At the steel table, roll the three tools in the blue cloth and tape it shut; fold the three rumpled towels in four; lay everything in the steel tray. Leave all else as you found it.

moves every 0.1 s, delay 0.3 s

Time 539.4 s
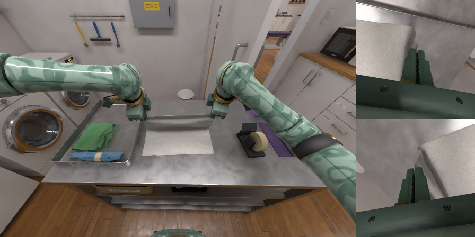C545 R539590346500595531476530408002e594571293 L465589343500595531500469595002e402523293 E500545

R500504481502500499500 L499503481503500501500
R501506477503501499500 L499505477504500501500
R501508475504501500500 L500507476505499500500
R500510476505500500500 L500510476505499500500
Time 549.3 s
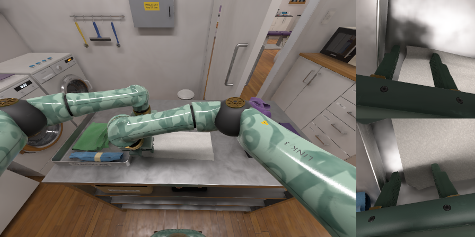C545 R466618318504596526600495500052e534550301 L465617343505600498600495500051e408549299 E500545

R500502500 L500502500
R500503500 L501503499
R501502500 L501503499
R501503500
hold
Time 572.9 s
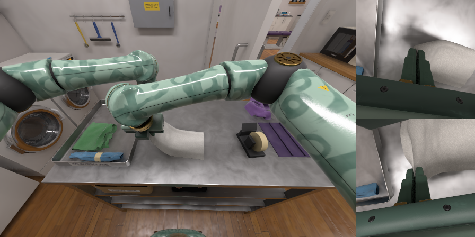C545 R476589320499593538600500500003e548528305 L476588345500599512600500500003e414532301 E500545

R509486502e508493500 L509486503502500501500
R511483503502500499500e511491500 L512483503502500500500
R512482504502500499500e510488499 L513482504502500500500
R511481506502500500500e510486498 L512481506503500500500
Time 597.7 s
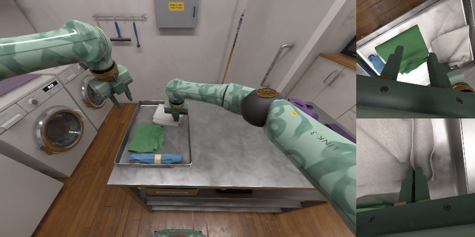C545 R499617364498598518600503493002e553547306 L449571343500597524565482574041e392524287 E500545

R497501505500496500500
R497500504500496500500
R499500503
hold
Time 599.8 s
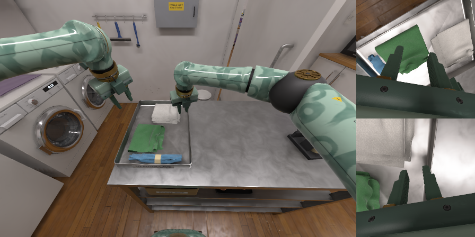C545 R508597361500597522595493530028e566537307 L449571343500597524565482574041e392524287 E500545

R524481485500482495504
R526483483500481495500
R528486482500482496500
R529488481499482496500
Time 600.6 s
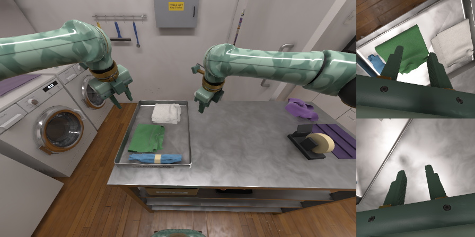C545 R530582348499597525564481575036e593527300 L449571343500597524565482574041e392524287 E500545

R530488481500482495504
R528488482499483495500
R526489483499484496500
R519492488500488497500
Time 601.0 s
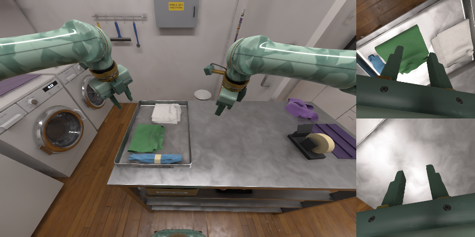C545 R544576340499597525540477589040e606526292 L449571343500597524565482574041e392524287 E500545

R513495492500492498500
R506497496
R502499498499499499500
hold
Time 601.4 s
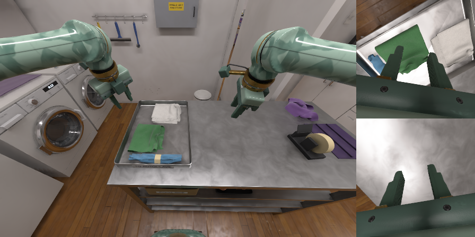C545 R553572334499597525519476595040e616526284 L449571343500597524565482574041e392524287 E500545

R500499500
R500499500
B500498500
B500494500
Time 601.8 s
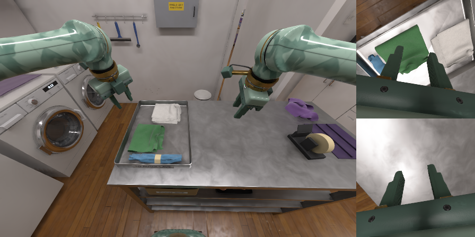C545 R554572333500597524517476596040e617526283 L449571343500597524565482574041e392524287 E500545

B500488500
B500483500
B500479500
B500474500
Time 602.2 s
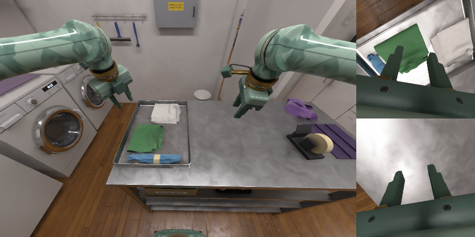C545 R555572333500597524517476596040e617526283 L449571343500597524565482574041e392524287 E500545

B500470500
B499466500
B499462500
B500458500
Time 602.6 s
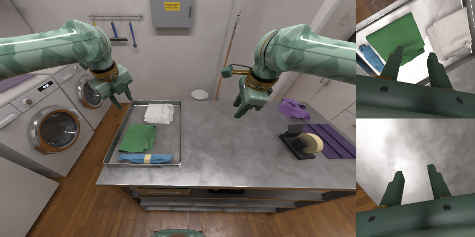C545 R555572333500597524517476596040e616526283 L449571343500597524565482574041e390524287 E500545

B500454500
B500451500
B500448500
B499444500
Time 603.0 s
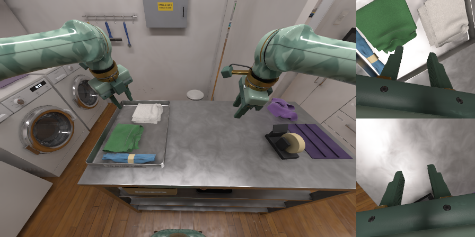C545 R554572333500597524517476596040e615526283 L449571343500597524565482574041e389524287 E500545

B499443500
B500441500
B500440500
L500500500 B499439500
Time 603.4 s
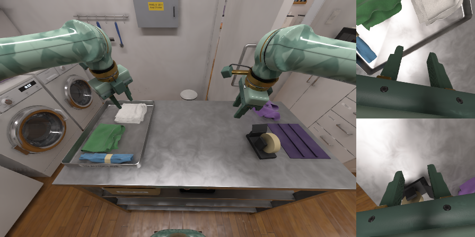C545 R554572333500597524517476596040e614526283 L449571343500597524565482574041e388524287 E500545

B499437500
B500436500
B500436500
B500437500
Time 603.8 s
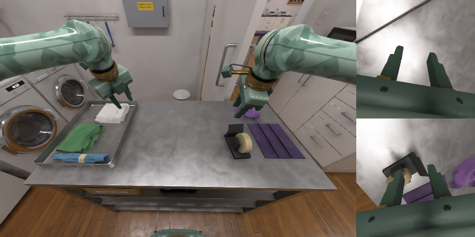C545 R554572333500597524517476596040e614526283 L449571343500597524565482574041e388524287 E500545

B499438500
B499438500
B500441500
B500442500
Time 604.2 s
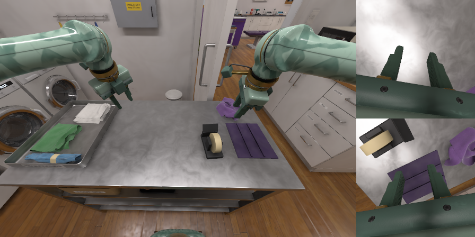C545 R554572333500597524517476596040e613526283 L449571343500597524565482574041e388524287 E500545

B500443500
B499447500
B499449500
B500452500
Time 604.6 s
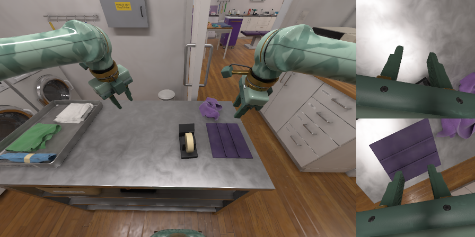C545 R554572333500597524517476596040e614526283 L449571343500597524565482574041e389524287 E500545

B500456500
B500459500
B500464500
B499468500
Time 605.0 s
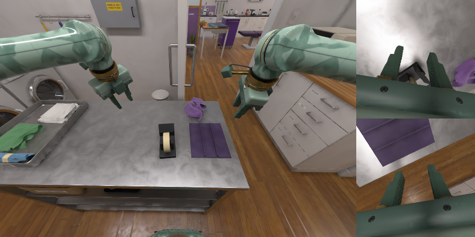C545 R554572333500597524517476596040e614526283 L449571343500597524565482574041e389524287 E500545

B499471500
B500476500
B500481500
B500486500
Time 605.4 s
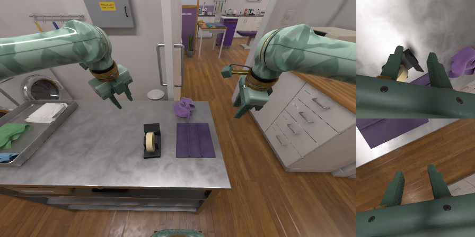C545 R554572333500597524517476596040e615526283 L449571343500597524565482574041e390524287 E500545

B500491500
hold
hold
hold
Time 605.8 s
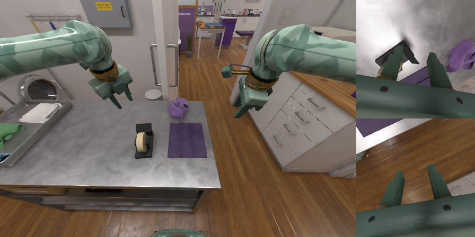C545 R554572333500597524517476596040e616526283 L449571343500597524565482574041e391524287 E500545

hold
hold
R499500501500501501500 L503501502501500499500
R496501503500502501500 L505503506502500497497
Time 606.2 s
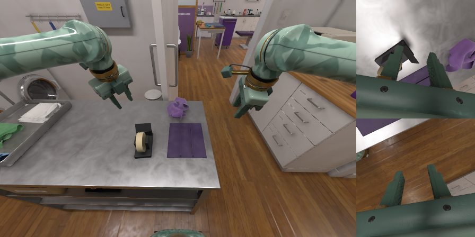C545 R554572333500597524517476596040e617526283 L449571343500597524565482574041e392524287 E500545

R493502505500504502500 L509505512503499495500
R491504507500506504500 L514508516504499493500
R489505510500507505500 L518510520505499491500
R487505511501507505497 L521511523506499490496
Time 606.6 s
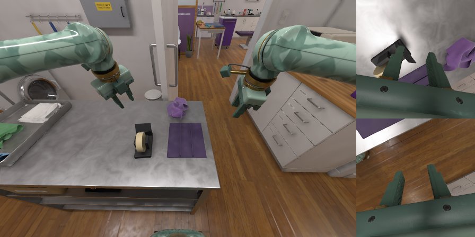C545 R553572334499597524519477595040e616526284 L451572345503597526564478574038e392525287 E500545

R486505511501508506500 L521512525507499490500
R487505512501508506500 L521511525507499489500
R487505512500508506500 L521511525507499489500
R487505511500508506500 L521511525508499490496
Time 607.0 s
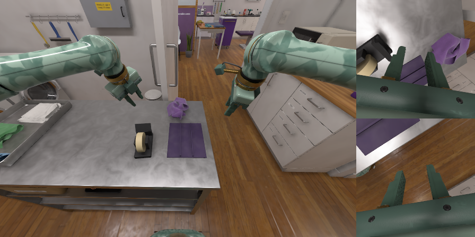C545 R548575339495597525531478593037e613528287 L458576355515593533559465573034e395531290 E500545

R487505511500508505500 L521512524508499490500
R488505510500508505500 L520514523507499491500
R489505509500507505500 L519515522508499492500
R489505508500507505497 L519517521508500493500
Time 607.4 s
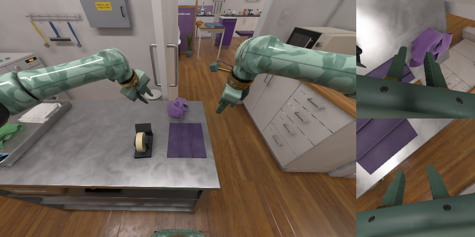C545 R542577344489596526545482588037e610530290 L467582366528586543551449569030e399539294 E500545

R489506508500507504497 L518517521508500494500
R489506508499506504500 L518517521508500494497
R490506508499506504500 L518518521508500494500
R490505508499507504500 L517518520508499495500e516516504
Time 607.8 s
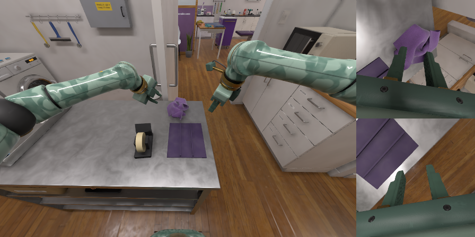C545 R537580348485595526555486582034e606532293 L476589376537578551545437563030e404547297 E500545

R489505508499506504500 L518517520508499495500e518515504
R489505508499506505500 L518517520508500494500
R491505507500506504500 L516516518508500495500
R493504506500505503500 L513513516507500496500
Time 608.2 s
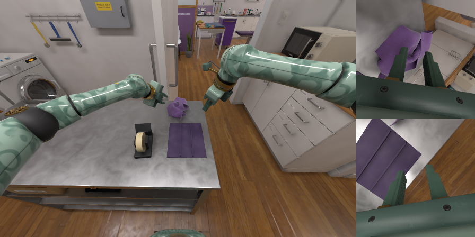C545 R532583352482595526564491576034e602533296 L483597386542568560539427556027e411555299 E500545

R494503503500503502500 L509509511505500497500
R496501502500502502500 L506505506503500498500
L503501503
hold
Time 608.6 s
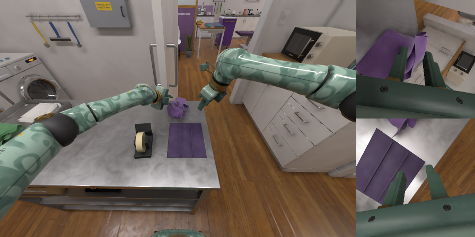C545 R529585355479594527570495571034e599535298 L490604394547559566534419548027e420562300 E500545

hold
R500500499
L500500499500499499500
L501501501499498498500
L502502503498497497500
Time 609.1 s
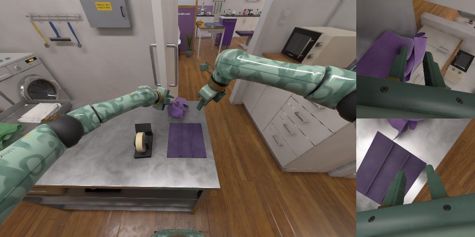C545 R528585356478594527571496570034e599536298 L491605395547558567534418547027e422564301 E500545

L504503506496495494500
L505505509494493491503
L505506510494492491500
L506505509494493492500
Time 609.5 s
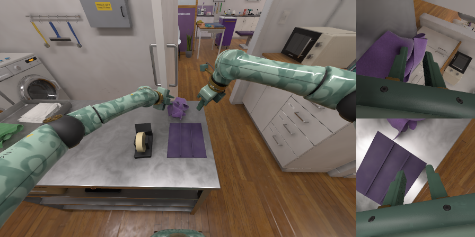C545 R528586356478594527571496570034e599536298 L491605396547557567530418549027e424564301 E500545

L505505508496495495500
L505505507499497498500
L504504506
L503503504500500500500
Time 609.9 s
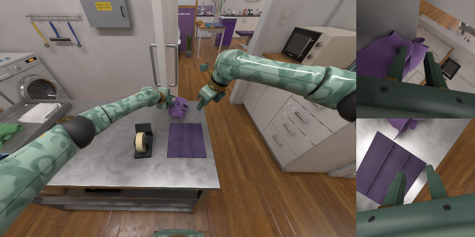C545 R528586356478594527571496570034e599536298 L493608400548557567513420559030e431565302 E500545

L503503503
hold
L501500500
hold
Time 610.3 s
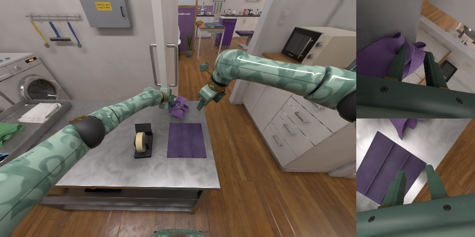C545 R528586356478594527571496570034e599536298 L495610403547557567510421560030e438566302 E500545

hold
L500500500
hold
hold
L500501499
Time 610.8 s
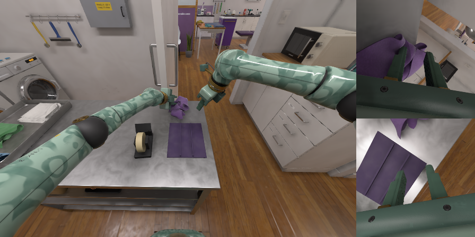C545 R528586356478594527571496570034e599536298 L496611403547557567510421560030e439566302 E500545

hold
L500501500
L500501500
L500501499
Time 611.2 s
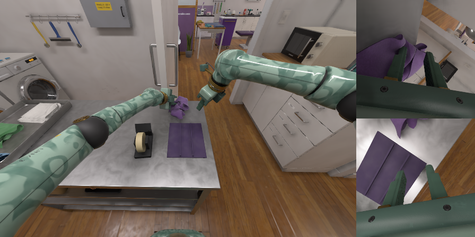C545 R528586356478594527571496570034e599536298 L496611404547557567510421560030e440566302 E500545

L499501498
L497501497
L495501496
L493500495
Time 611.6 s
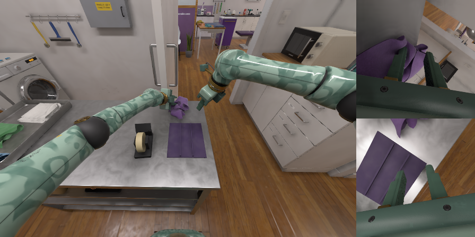C545 R528586356478594527571496570034e599536298 L496611404547557567510421560030e440567302 E500545

L493500493
L491500492
L490500492
L489500491
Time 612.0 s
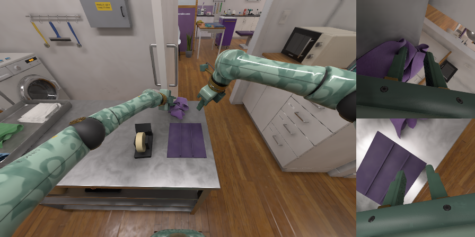C545 R528586356478594527571496570034e599536298 L494612402547557567510421560030e436567302 E500545

L489500491
L489500491
L490500491
L490500491
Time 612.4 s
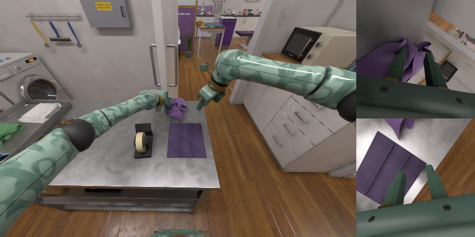C545 R528586356478594527571496570034e599536298 L490612399547557567510421560030e428568300 E500545

L491500492
L492500493
L493500494
L495500495
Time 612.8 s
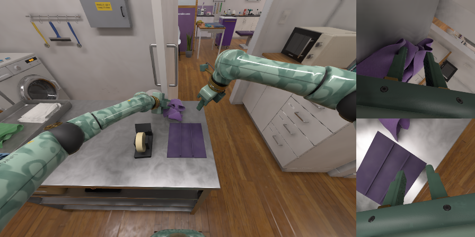C545 R528586356478594527571496570034e599536298 L485612395547557567510421560030e420569298 E500545

L496500497
hold
hold
hold
